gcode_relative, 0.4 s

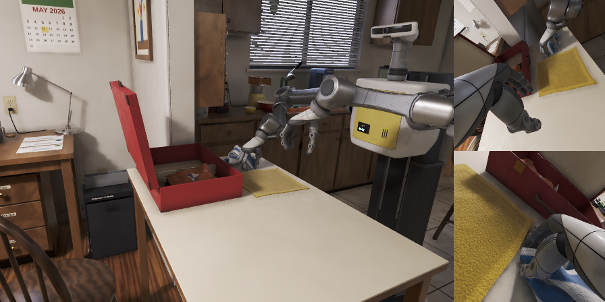R 491 -347 16, 0 0 -100, 99 11 0, 40, tips 14 24 135, 25 80 135, 7 80 136, -11 81 131. L 512 53 233, 0 0 -100, -36 93 0, 59, tips 12 -13 135, 25 -89 135, 7 -89 136, -11 -89 132. Base. Camera 1116 864 522, -36 -88 -30, -93 37 3

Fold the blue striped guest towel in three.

T1 G91 G1 X0.0 Y0.0 Z0.0 A0.0 B0.0 C0.0 S24.5
T1 M100 (thumb) 1.6 6.6 0.1
T1 M100 (index) 0.0 -7.8 0.0
T1 M100 (middle) -0.1 -8.9 0.0
T1 M100 (ring) 0.1 -7.4 0.0
T2 G91 G1 X0.0 Y0.0 Z0.0 A0.0 B0.0 C0.0 S59.6
